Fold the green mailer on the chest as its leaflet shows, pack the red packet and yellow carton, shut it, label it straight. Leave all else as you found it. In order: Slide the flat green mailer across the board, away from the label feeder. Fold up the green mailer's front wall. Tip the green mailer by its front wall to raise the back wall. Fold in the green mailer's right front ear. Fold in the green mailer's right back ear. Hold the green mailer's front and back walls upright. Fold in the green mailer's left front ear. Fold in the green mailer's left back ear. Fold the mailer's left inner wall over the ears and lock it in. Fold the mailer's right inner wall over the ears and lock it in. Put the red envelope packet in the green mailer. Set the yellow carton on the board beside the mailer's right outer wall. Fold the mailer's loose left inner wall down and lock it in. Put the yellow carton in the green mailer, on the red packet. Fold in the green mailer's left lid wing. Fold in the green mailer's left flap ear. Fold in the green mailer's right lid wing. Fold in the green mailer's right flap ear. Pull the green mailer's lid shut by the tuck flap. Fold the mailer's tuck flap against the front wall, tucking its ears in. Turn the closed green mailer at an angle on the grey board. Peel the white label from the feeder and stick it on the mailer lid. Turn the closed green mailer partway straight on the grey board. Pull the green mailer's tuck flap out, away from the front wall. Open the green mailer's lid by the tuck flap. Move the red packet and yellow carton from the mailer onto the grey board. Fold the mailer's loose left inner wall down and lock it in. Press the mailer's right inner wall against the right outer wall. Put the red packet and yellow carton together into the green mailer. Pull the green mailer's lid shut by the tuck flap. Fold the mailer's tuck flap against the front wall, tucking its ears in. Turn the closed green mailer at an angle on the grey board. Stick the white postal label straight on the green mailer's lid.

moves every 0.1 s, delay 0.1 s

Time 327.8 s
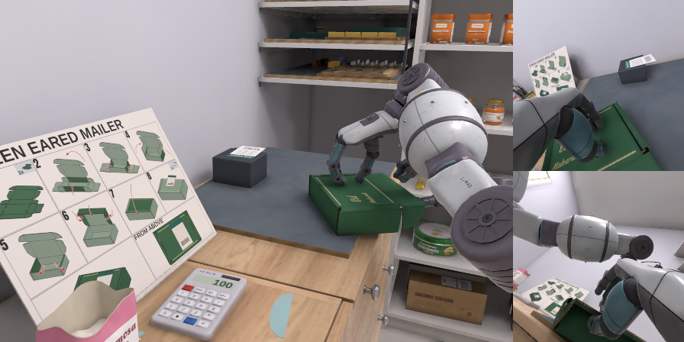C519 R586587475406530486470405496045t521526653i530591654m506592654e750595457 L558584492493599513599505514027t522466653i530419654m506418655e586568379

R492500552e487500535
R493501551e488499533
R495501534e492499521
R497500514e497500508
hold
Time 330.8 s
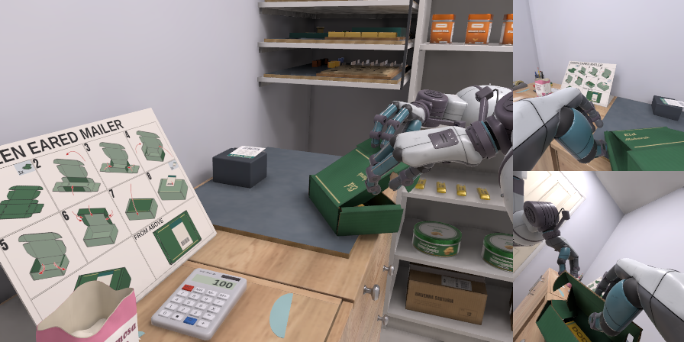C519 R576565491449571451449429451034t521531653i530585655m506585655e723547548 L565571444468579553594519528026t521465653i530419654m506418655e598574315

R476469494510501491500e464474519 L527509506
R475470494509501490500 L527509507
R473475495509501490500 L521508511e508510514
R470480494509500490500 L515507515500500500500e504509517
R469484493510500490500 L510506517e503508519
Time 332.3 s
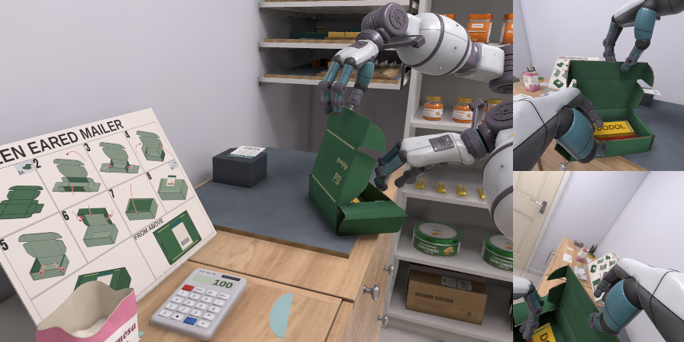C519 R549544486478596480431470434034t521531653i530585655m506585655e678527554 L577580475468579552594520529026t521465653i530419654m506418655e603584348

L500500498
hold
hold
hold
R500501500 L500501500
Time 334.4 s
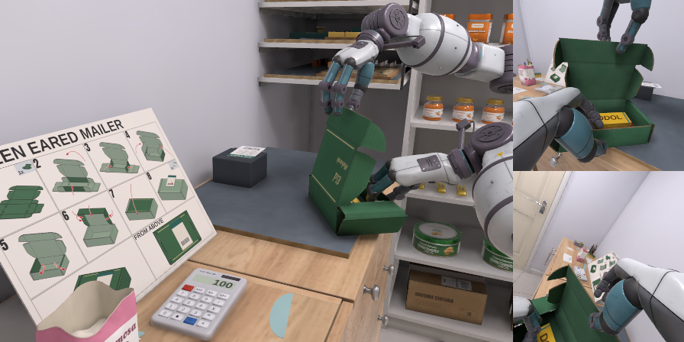C519 R549544485478596480431470434034t522531654i530585655m506585655e678527554 L575592479467579553594519529020t521462653i530422655m506423655e605586348

Lt500496500i500505500m500505500
Li500505500m500505500
Lt500496500i500505500m500505500
Lt500496500i500505500m500505500
Lt500496500i500505500m500505500
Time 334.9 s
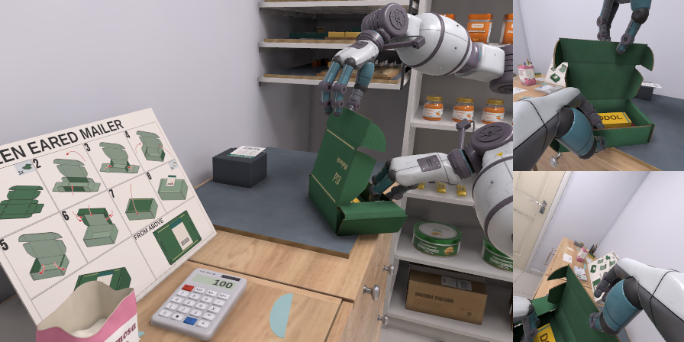C519 R549544485478596480431470434034t522531654i530585655m506585655e678527554 L575592479467579553594519529007t521457653i530430655m506430655e605586348

Lt500496500i500506500m500506500
Lt500496500m500501499
Lt500496500i500501499m500500499
Lt500497499i500504499m500503499
Lt501491497i499508497m500506498
Lt501486494i499512495m500508497
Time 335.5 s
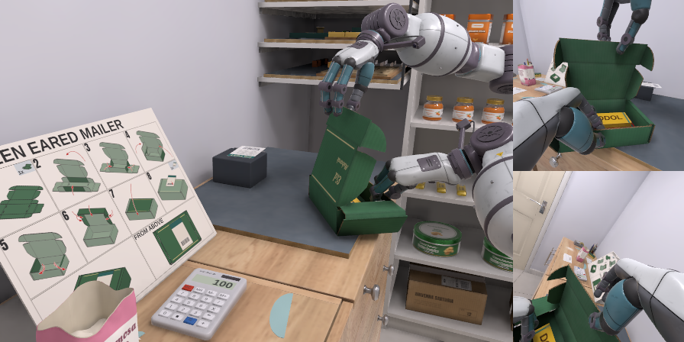C519 R549544485478596480431470434034t522531654i530585655m506585655e678527554 L575592479467579553594519529000t522453653i530434655m506433655e605586348

Lt501485494i499512495
Lt501484495
hold
Rt499500499
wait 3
R497499499501500499500
R481498494505500495500
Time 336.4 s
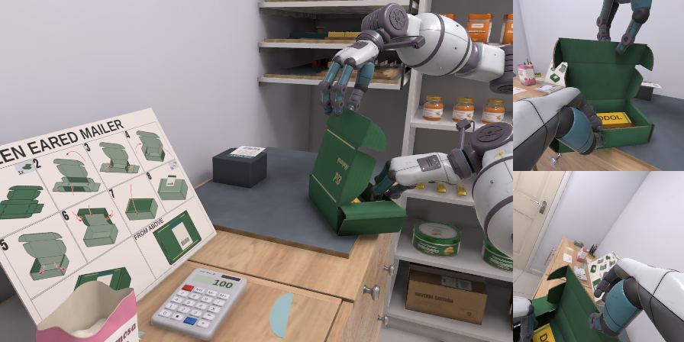C519 R548544485479596480431471434034t521530653i530585655m506585655e678527554 L575592479467579553594519529000t521452653i529434655m505434655e605586348

R464497489509500491500
R457499488510500489500
R460501490509500490500
R465503493508500492500t500501501
R467504494508500493500
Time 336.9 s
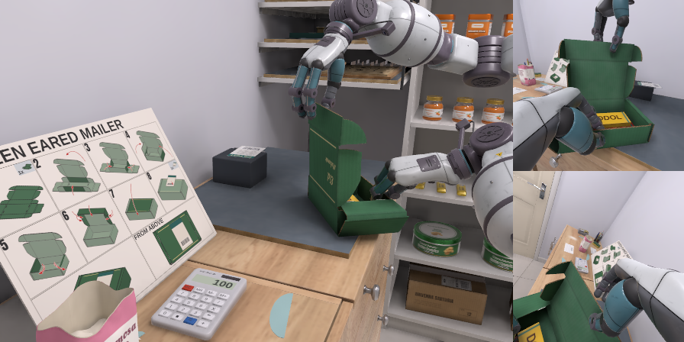C519 R531544481495600494429492430034t521530653i530585655m506585655e651520545 L574592479467579552594519529000t521452653i529434655m505434655e605586348

R460509493508500493500e453483474
R458512492507500494500t500501500e455485472
R487505497503500499500e488496493
R525495504497500505500e529508519
R551486512494501508500
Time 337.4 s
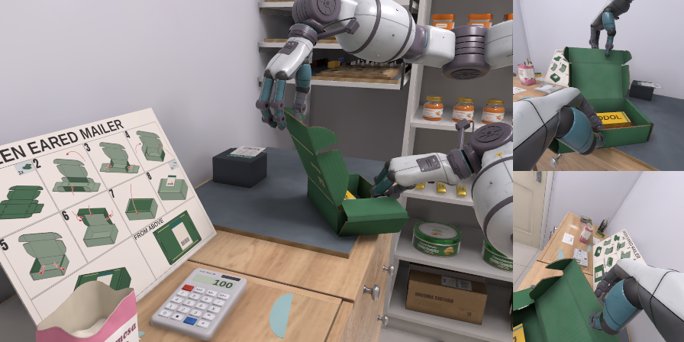C519 R522547479501600500429501430033t521531654i530585655m506585655e641517539 L574592479468579553594519529000t522452653i529434655m505434655e605586348

R554484512493500508500
R535492506
hold
R499501498499500500500
hold
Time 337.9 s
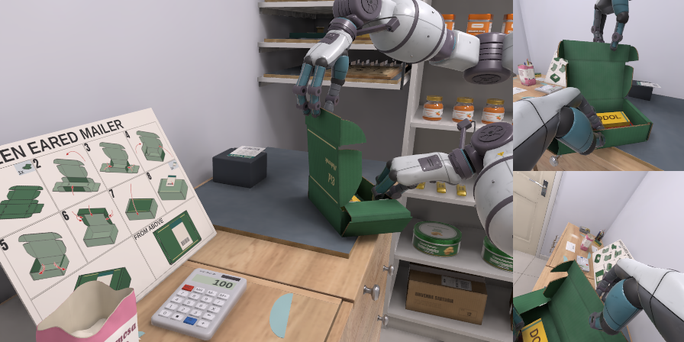C519 R536543482493600494429491431033t521531654i530585655m506585655e656520548 L574592479467579553594519529000t521453653i529434655m505434654e605586348

hold
hold
hold
R500500499 L500500500
R500500499 L501500500
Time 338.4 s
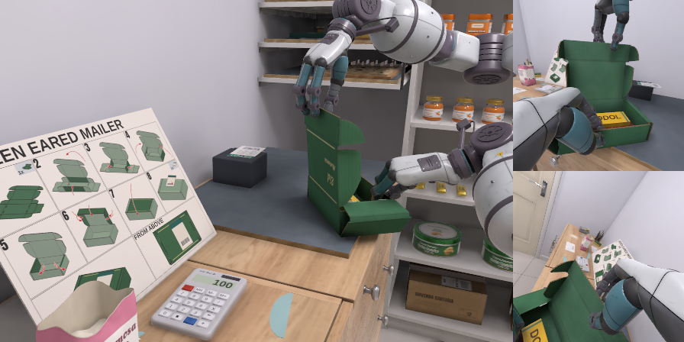C519 R536543482493600494429491431033t521531654i530585655m506585655e656520548 L575592479467579553594519529000t521453653i529434655m505434654e605586348

hold
hold
hold
R502489500t500497500i500503500m500502500 Lt501479492i500515494m501507497
R503478500t500494500i500506500m500506500 Lt501478491i500516494m501508497
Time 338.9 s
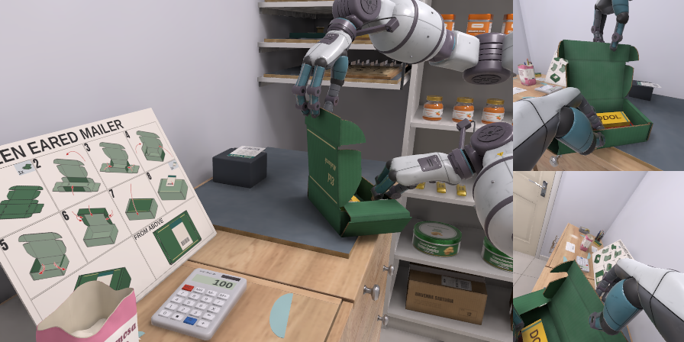C519 R536542482493600494429491431034t521531654i530585655m506586655e656520548 L575592479467579553594519529000t521452653i529434655m506434654e605586348

R503470501t500491500i500509500m500508500
R504474501500501499500 L499500499500501500500i499516493
R509484503500505500500 L492500492500507500500
R515495506500510500500 L483500485500514500500
R520501507499513501500e527498514 L478499480500518500500e473476448
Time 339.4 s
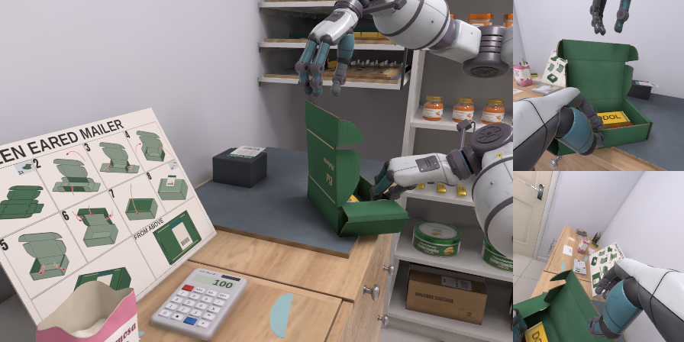C519 R540532484492600495424491436051t521522654i530594655m506594655e659515551 L572592477472579555596519521000t522453653i531435655m506436655e602583341

R520501506499513501500 L478499479500519500500e472471446
R520502507500513501500 L478499480501519500500e473468447
R520501508500513501500 L478499481501519500500e476466449
R520501508499513501500 L478499480501519500500e477463452
R520500507499513501500 L478499480500519500500e478461455
